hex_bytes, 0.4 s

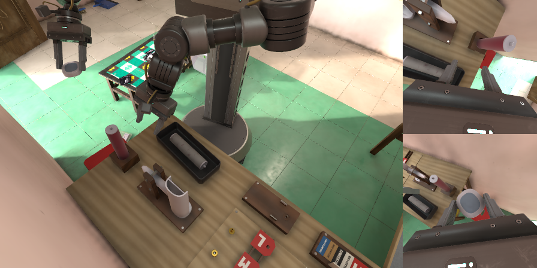R -393 460 589, -6 74 -67, -100 0 9, 61. L -150 557 441, -35 93 -13, -83 -24 50, 56. Base. Camera 736, 2 81 59, 100 -2 0

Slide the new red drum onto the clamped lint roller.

8008008008008008008BA8C096F7E584D9CCB137E4800800800
